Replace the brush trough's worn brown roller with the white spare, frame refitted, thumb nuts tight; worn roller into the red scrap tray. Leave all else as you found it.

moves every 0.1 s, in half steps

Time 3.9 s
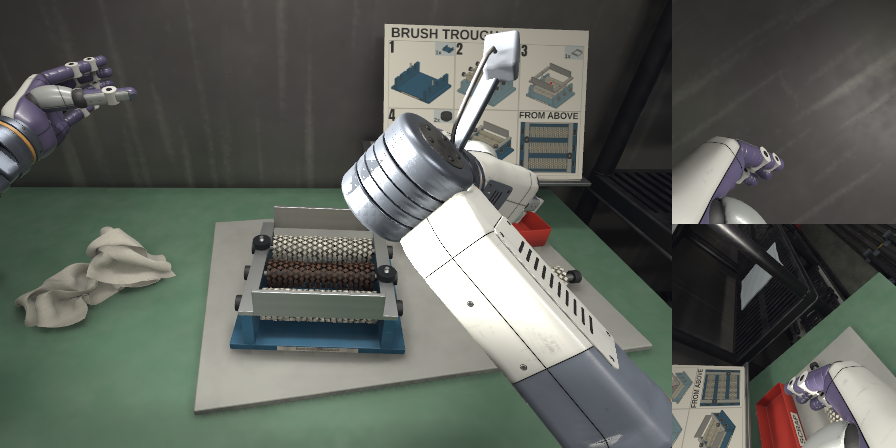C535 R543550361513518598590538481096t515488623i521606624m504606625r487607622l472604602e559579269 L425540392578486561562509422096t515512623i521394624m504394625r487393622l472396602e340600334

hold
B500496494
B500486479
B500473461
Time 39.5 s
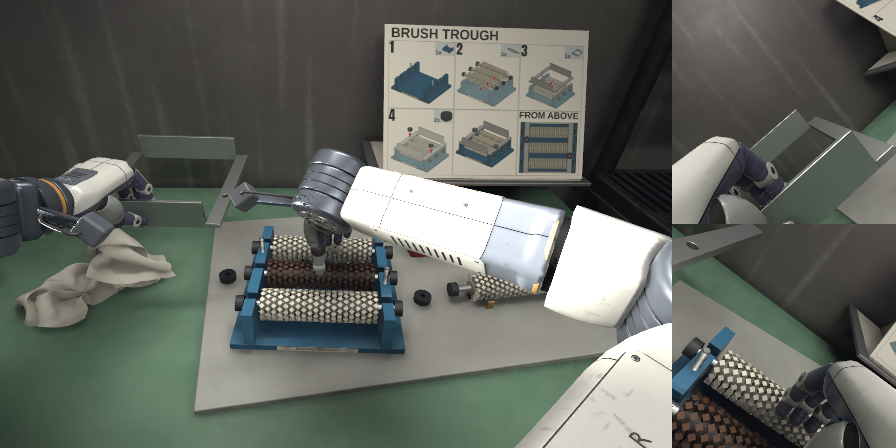C535 R496601378500599511502489599049t515515624i521579625m504580625r487580622l473582609e563550298 L431583377513585552479553418002t516463623i521444625m505448624r487449622l472448609e336559337

R500544500
R500540500
R500528498 Lm500511493l502502499
R500516498t500506500i500495500m500495500r500495500l500494500
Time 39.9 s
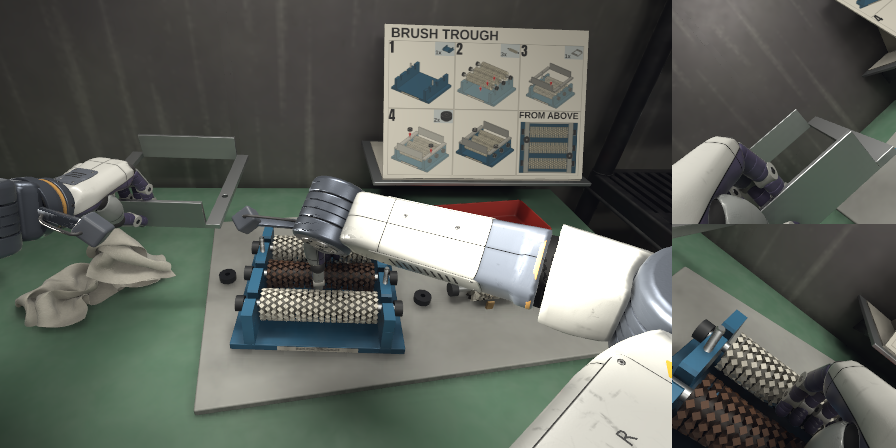C535 R496608378500599511502489599050t515514624i521579625m504579625r487580622l473582609e564554299 L431583377513585552479553418002t516463623i521445625m504448624r487449622l472448609e336559337

R500508500t500502500
R500508500t500501500i500495500m500495500r500495500l500494500e496494502 Lt503459476i498522490l502504499
Ri500495500m500495500r500495500l500496500e498494500
Rt501519497i499492499m500497499r500495500l500496500
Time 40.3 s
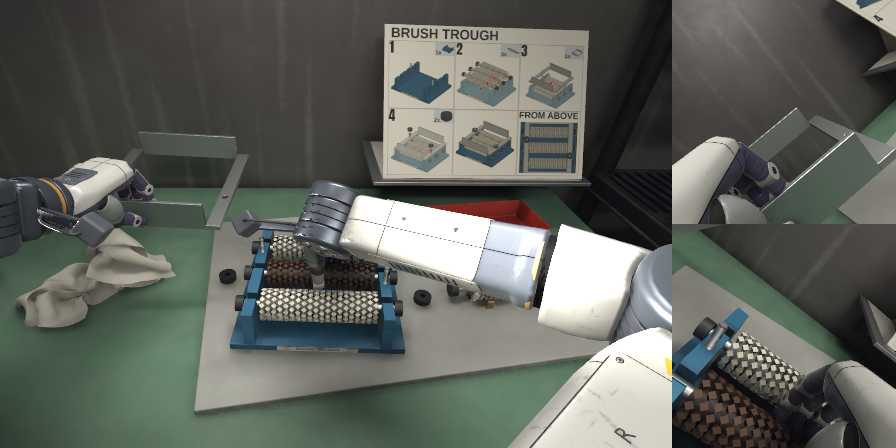C535 R496609378500599511502489599044t515514624i521574625m504574625r487574622l473574609e563553299 L431583377513585552479553418001t516463624i523445625m504449624r487449622l472449609e336559337

Rt503538489i499484496m500493498 Li497520491m501510494l502503499
Rt505551480i499477493m500489496r500493498
Rt505548481r501492498
Rt506548480i499474492m501486496r501491497l500498500
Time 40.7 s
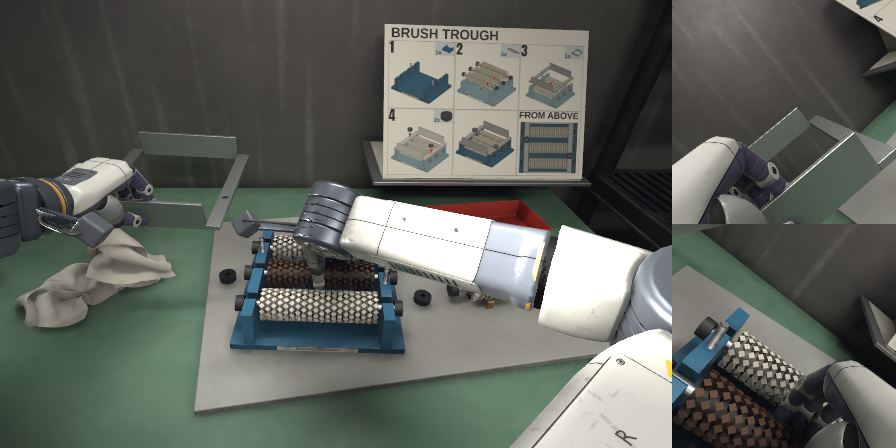C535 R496609378500599511502489599040t515518624i521573625m504574625r487574622l473572609e563554299 L431583377513585552479553418001t516463624i522445625m504448624r487449622l473448609e336559337

Rt505545482i500476493m501487496r501492498
R502496500t504538487i500480495m501489497r500493498
R502484500t503532491i500484496m500491498r500495499
R500460502t502526493i499487497m500493498
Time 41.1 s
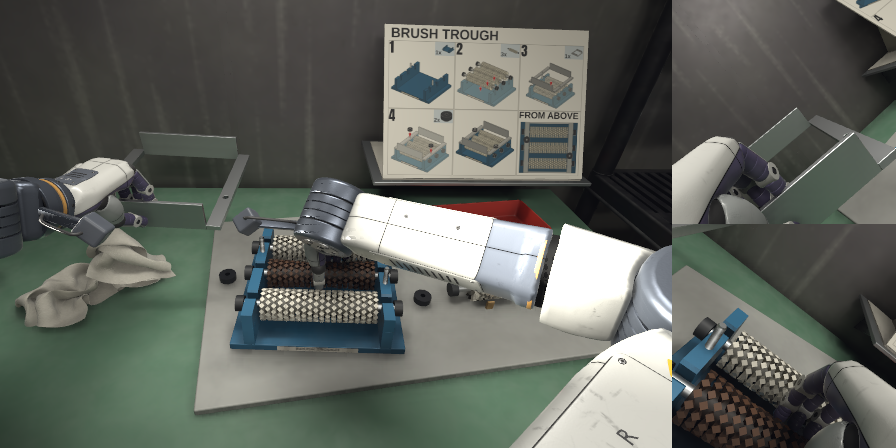C535 R496609378500599510502490599040t515518624i521573625m504574625r487573622l473571609e564553299 L431583377513585552479553418002t516463624i522445625m504448624r487449622l473448609e336559337

R500430500t501522495i499489498m500494499r500496499
R506414504t501519496i500491498m500495499r500497499
R523418513504500502500t501518497i500491499
R547438528508498508500t500521496i500489498e516492469
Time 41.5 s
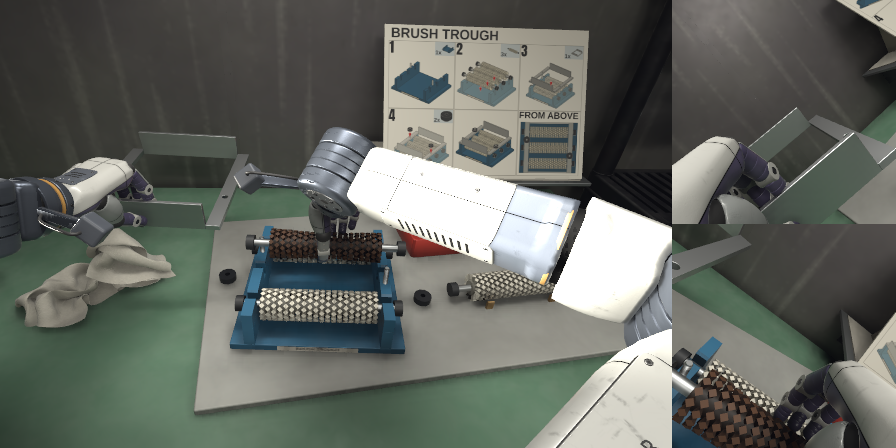C535 R499593380499599512502488599041t516517624i521574626m504574625r487573622l473571609e564549297 L431583377513585552479553418001t516463624i522445625m504448624r487449622l473448609e336559337

R576462542513498511500t501528493i500486497m500493498r501496499
R593484549515498513500t501532491i500484496m500492498
R601494555519498515500m500491498
R601498557519496515500t501533491i499483496m500490498l500498500
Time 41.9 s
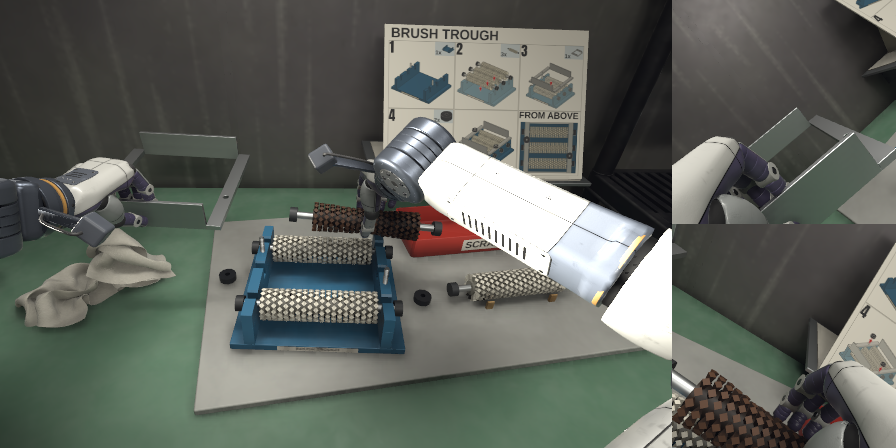C535 R517590390489597522502478597040t516518624i521574625m504574625r488573622l473571609e570554289 L431583377513585552479553418002t516463624i522445625m504448624r487449622l473448609e336559337

R603500557519496515500e521530471
R601498557519496515500 Ll502504498
R601498557519496515500t501529492i500484496m501491497
R601500557519494515500t500526493i500486497m501492498r500497500
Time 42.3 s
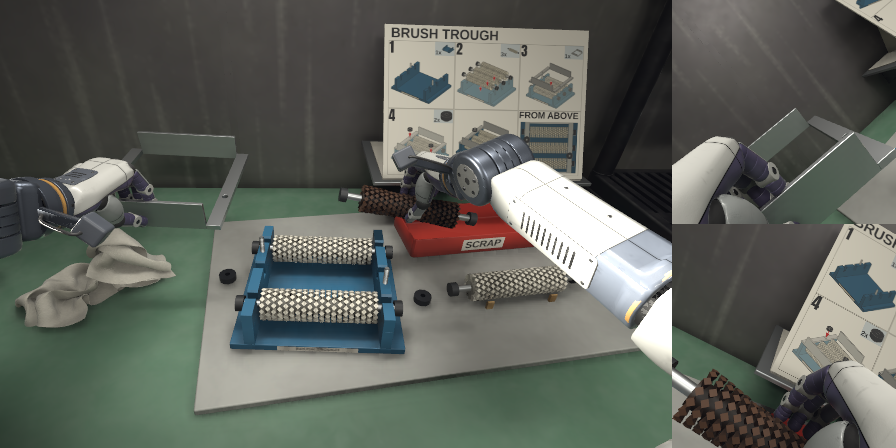C535 R534590401480593532501468595040t516518625i521574625m503574626r488573621l473569609e573560285 L431583377513585552479553418001t516463624i522445625m504448624r487449622l473449609e336559337

R601500557519494513500t500524494i500487497m501493498
R597508555517494513500
R595520555517494511500t500523495i500488498
R580528546514494509500
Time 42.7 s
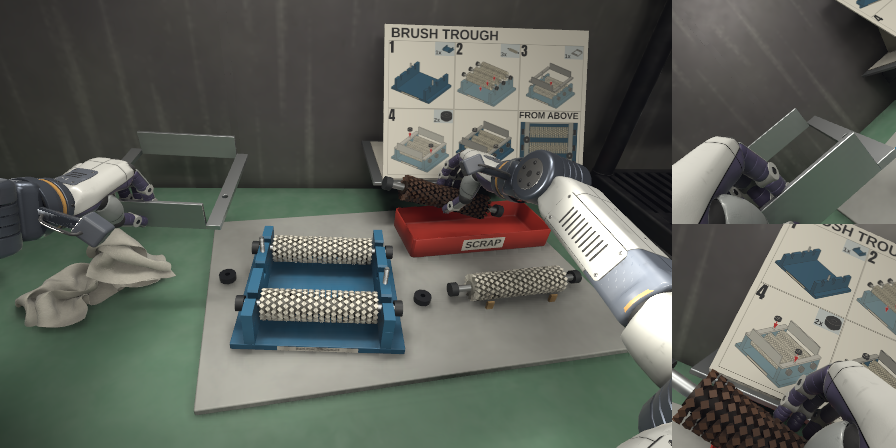C535 R556592414469585542501456590041t515517625i521574626m504574626r488573622l473569609e571568290 L431583377513585552479553418001t516463624i522445625m504448624r487449622l473449609e336559337

R560528533512496507500
R533516518508498506500
R512504505
hold
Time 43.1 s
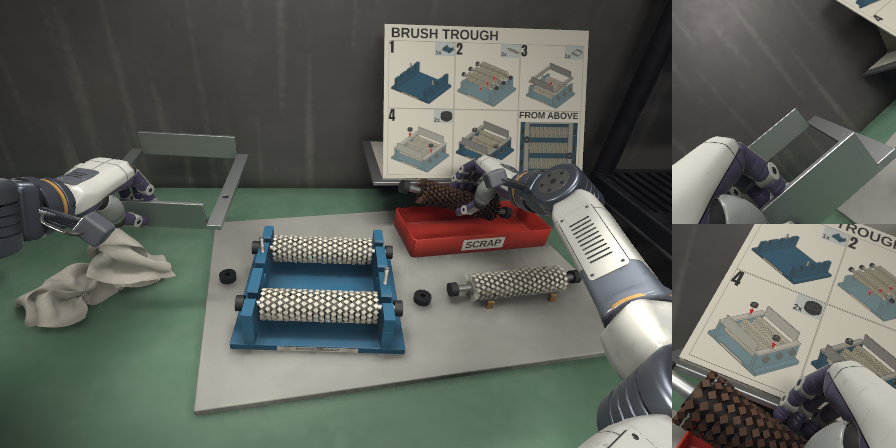C535 R562596418465582545501452588041t515517625i521573626m504574626r488573622l473569609e569575294 L431583377513585552479553418001t516463624i522445625m504448624r487449622l473449609e336559337

hold
R500498498 Lt503460477l503504498
R500500498
R500504498
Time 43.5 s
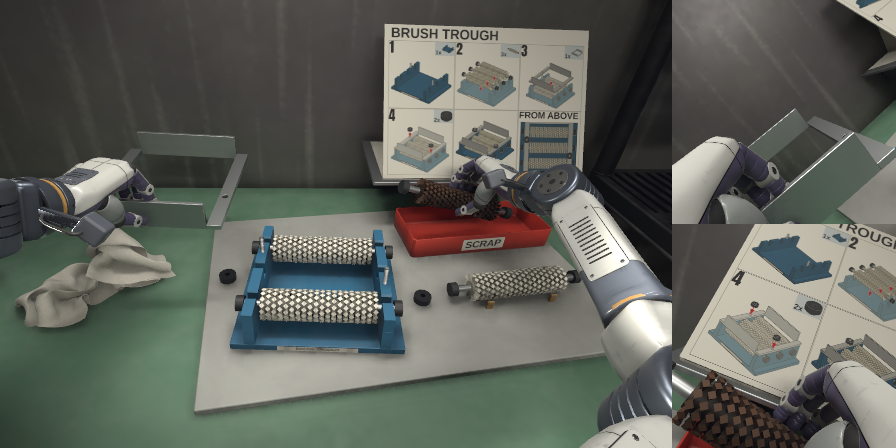C535 R562596418465582545501452588041t515517625i521573626m504574626r488573622l473569609e569575294 L431583377513585552479553418002t516463624i522445625m504449624r487449622l473449609e336559337

R500512498
R500526500
R500536500502498498500
R500536498e500514500
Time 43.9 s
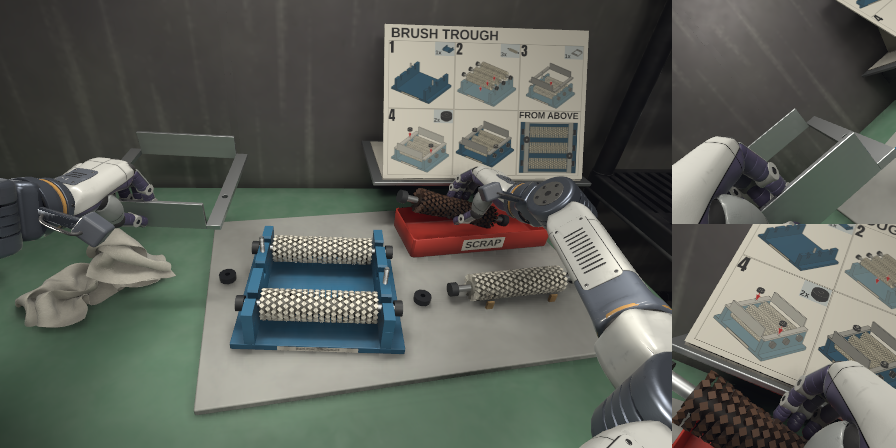C535 R562602418466582545500452588041t515517625i521573626m504574626r488573622l473569609e569578294 L431583377513585552479553418002t516463624i522445625m504449624r487449622l473449608e336559337

R500526498e500508500
R502514494500500500500e502504498
R501506490e504504492
R503498482e509500484
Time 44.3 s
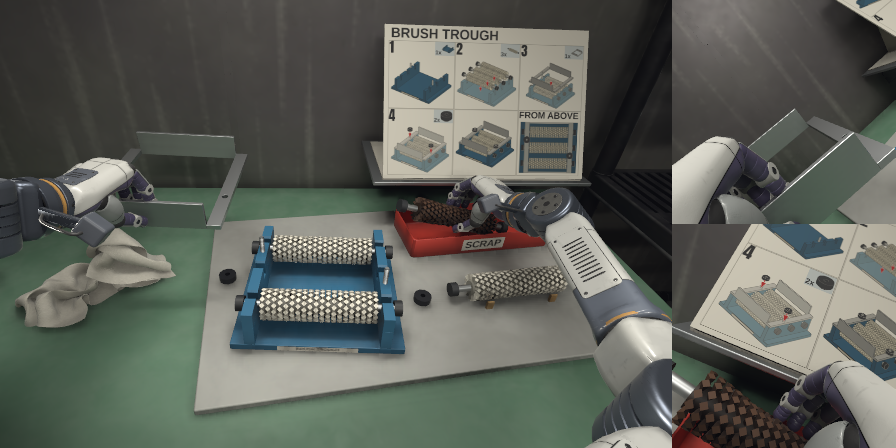C535 R562605417466582545500452588041t515517625i521573626m504574626r488573622l473569609e569579294 L431583377513585552479553418002t516463624i522445625m504449624r487449622l473449608e336559337

R503496476e513498477
R504498470e516496469
R506498466e518494467
R506496466
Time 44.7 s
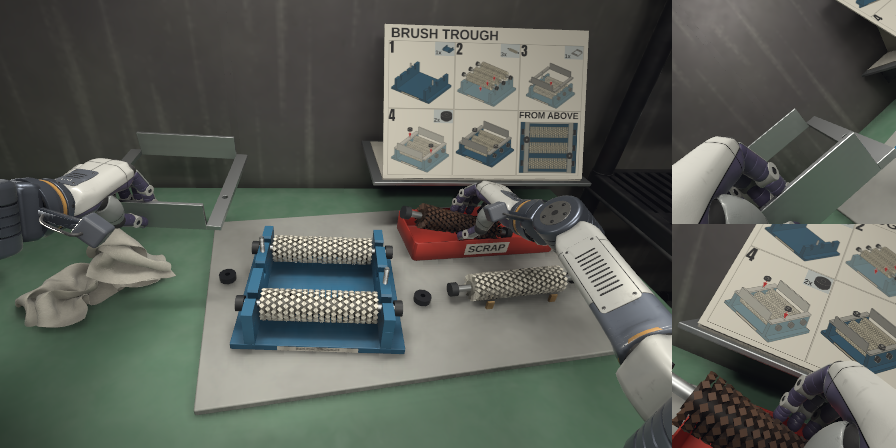C535 R563605411466582545500452588041t514517625i521573626m504574626r488574622l473569609e572579288 L431583377513585551479553418002t516463624i522445625m504449624r487449622l473449608e336559337

R504496470
R503498478
R501498486 Ll501504498
hold
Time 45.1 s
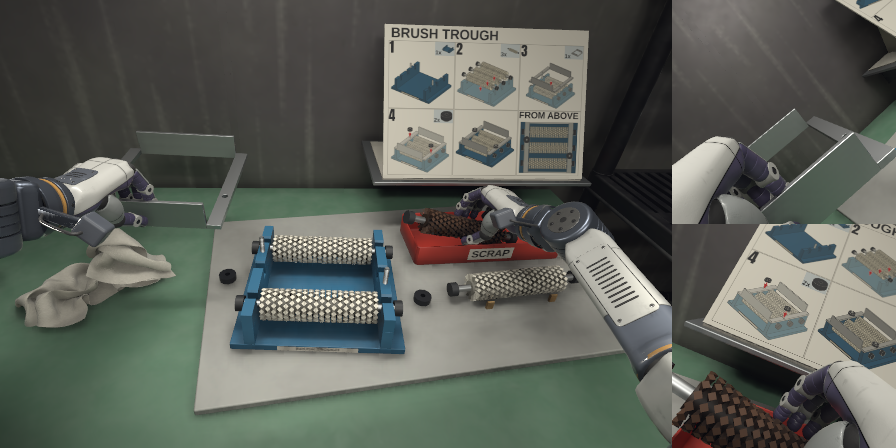C535 R564605407466582545500452588041t514517625i521573626m504574626r488574622l473569609e574578284 L431583377513585552479553418002t516463624i522445625m504449624r487449622l473449608e336559337

hold
R500496498
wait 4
R500496496t502524495r500496499
hold
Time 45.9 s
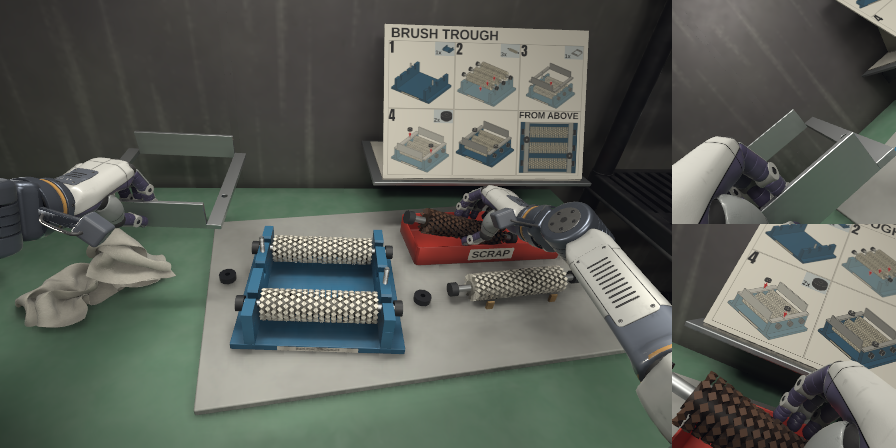C535 R564605407466582545500452588041t514517625i521573626m504574626r488574622l473569609e574578283 L431583377513585552479553418001t516463624i522445625m504449624r487449622l473450608e336559337

hold
hold
R504498504496500498500
R508498510492502494500
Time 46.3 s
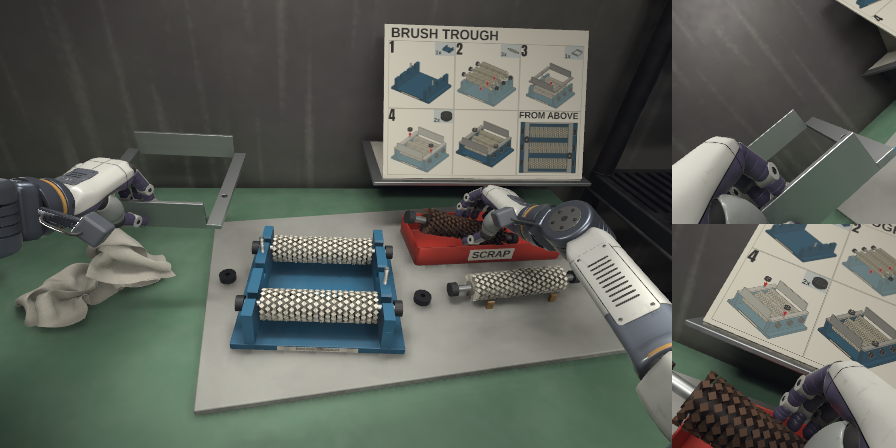C535 R564605408466583544499453588041t515517625i521573626m504574626r487573622l473569609e574578284 L431583377513585552479553418001t516463624i522445625m504449624r487449622l473450608e336559337

R517500521487504487500
R524506531483504479500
R530514541479504473500
R532522544479502471500
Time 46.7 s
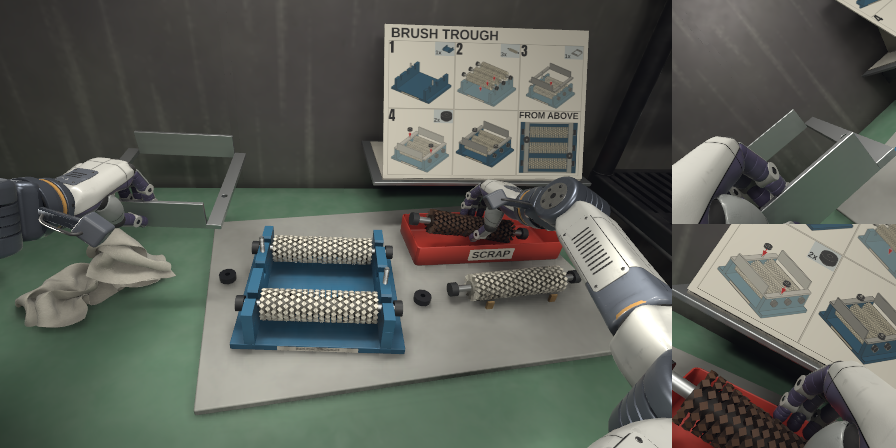C535 R569607413478591535496463593041t515517625i521573626m504573625r487573622l473569609e570574293 L431583377513585552479553418001t516463624i522445625m504449624r487449622l473450608e336559337

R530528541485502471500
R524532533489502473500
R519526523493502478500
R513518515497500484500
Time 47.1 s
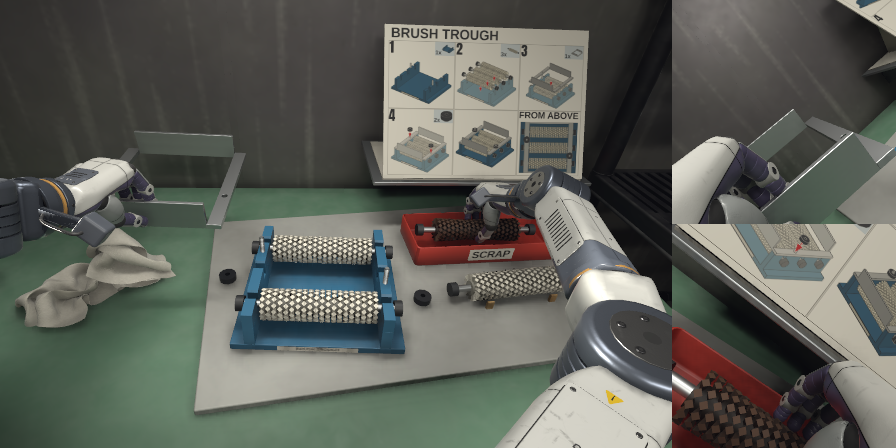C535 R575614420496596526491474596041t516517625i521573626m504574625r487573622l473569609e562573305 L431583377513585552479553418001t516463624i522445625m504449624r487449622l473450608e336559337

R506512506
R500508502t501518497i500491498m500495499r500498500
R500502498t500506499i500497499m500498499r500499500
Rt500499500i500501500m500501500r500501500l500501500
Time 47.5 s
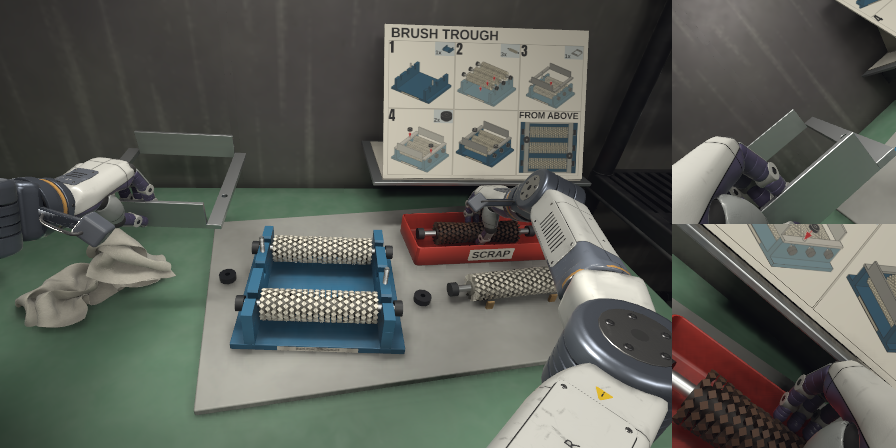C535 R576616421498597526490474596042t516516625i521574625m504574625r487573622l473569609e561574306 L431583377513585552479553418001t516463624i522445625m504449624r487449622l473450608e336559337

Rt500497500i500503500m500503500r500503500l500504500
Rt500496500i500505500m500505500r500506500l500506500
Ri500506500m500506500r500506500l500510500
Rt500499500i500504500m500503500l500508500 Lt502460478l503504498
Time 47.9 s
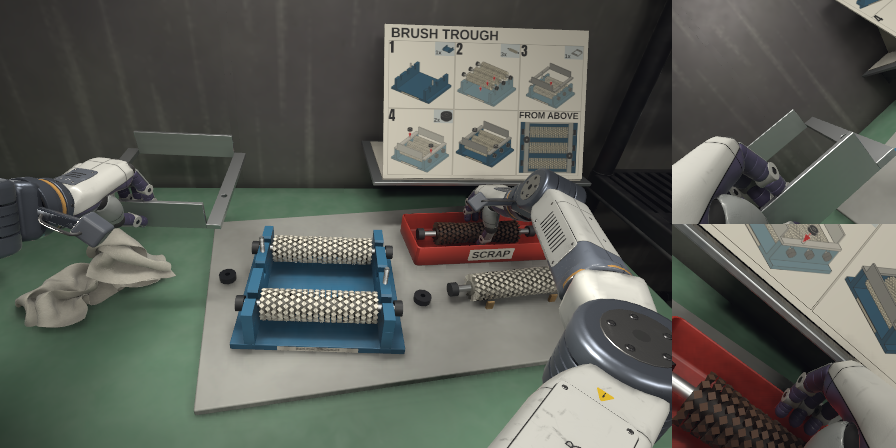C535 R575616420498596526490474596050t516512625i521578626m504578626r487578622l473575609e561574306 L431583377513585552479553418001t516463624i522445625m504449624r487449622l473450608e336559337

Rt499501500i500501500l500506500
Rl500503500
Rt500502500l500502500
hold
R500500500
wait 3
R500492496496500500500
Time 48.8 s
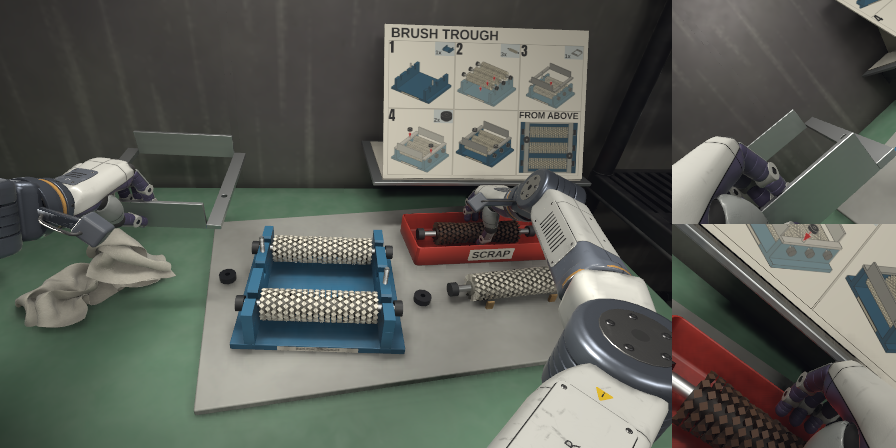C535 R576616421498596526490474596050t515514625i521579626m504579626r487580622l473582609e561574306 L431583377513585552479553418002t516463624i522445625m504449624r487449622l473450608e336559337

R501484490492500498500
R501470486490500499500
R503462480490500499500
R505462476e511468485
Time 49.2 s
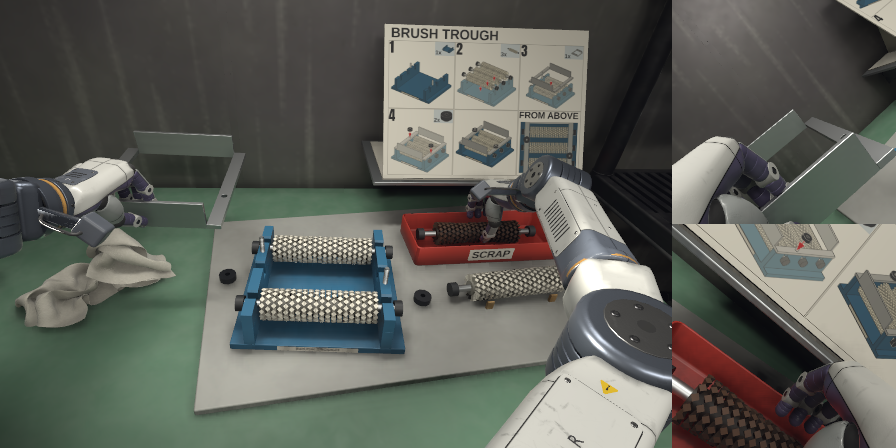C535 R576611418498598520490480597050t515514625i521579626m504579626r487580622l473582609e561571306 L431583377513585552479553418002t516463624i522445625m504449624r487449622l473450608e336559337

R509466472498498500500t500495500i500504500m500505500r500505500l500503500e519474473
R512474463506496502500
R514478451514494503500m500504500
R518488429520494503500l500502500
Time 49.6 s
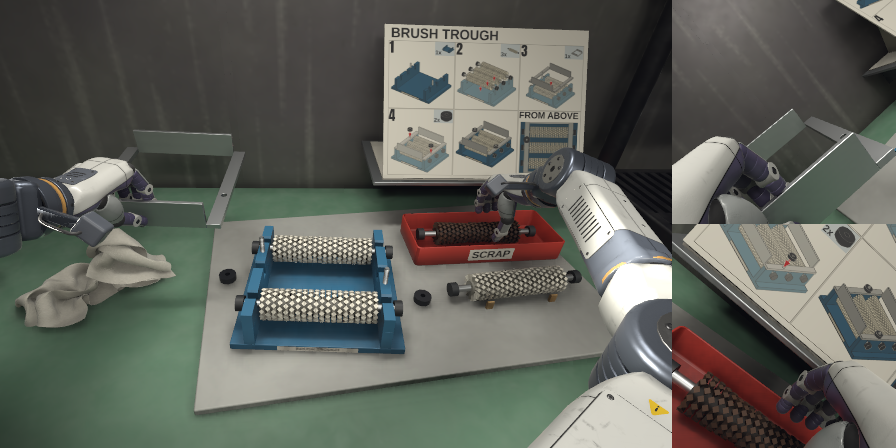C535 R578605411498597523488476596058t515510625i521583626m504584626r487585622l472584609e567568297 L431583377513585552479553418002t516463624i522445625m504449624r487449622l473450608e336559337

R520490411522494503500l500502500
R519494393518494505500
R516496387516494505500
R511498405510496503500
